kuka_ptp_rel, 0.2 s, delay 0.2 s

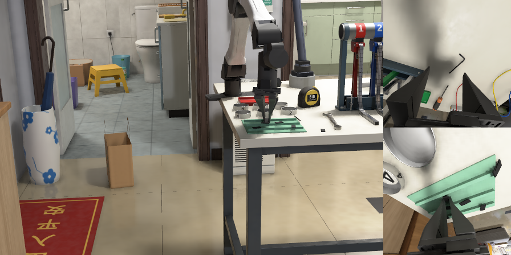R joints -1 27 94 45 96 24, 460 -308 17, 24 -11 -96, 43 90 0, 11. L joints -16 2 100 77 90 -15, 291 377 132, 2 0 -100, -2 100 0, 75. Camera 1920 -837 457, -94 19 -29, 21 98 -3

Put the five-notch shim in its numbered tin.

R: PTP_REL {A1 0.01, A2 -0.96, A3 -1.91, A4 3.41, A5 0.00, A6 0.12}
R: GRIP(8.7)
